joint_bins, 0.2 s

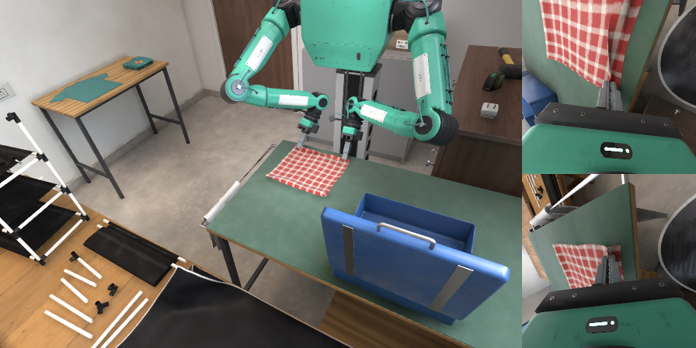R joints 63 11 -139 126 -162 105 52, 284 -113 770, 56 -18 -81, -82 0 -57, 3. L joints 54 23 -130 128 1 -100 36, 283 95 772, 57 1 -82, -82 1 -57, 2. Torso joints 708. Base. Camera 1303 418 1610, -61 -46 -65, -52 85 -11

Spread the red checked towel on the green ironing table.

128 128 128 128 128 127 128 13 128 128 129 128 129 128 127 0 128 128 128 128
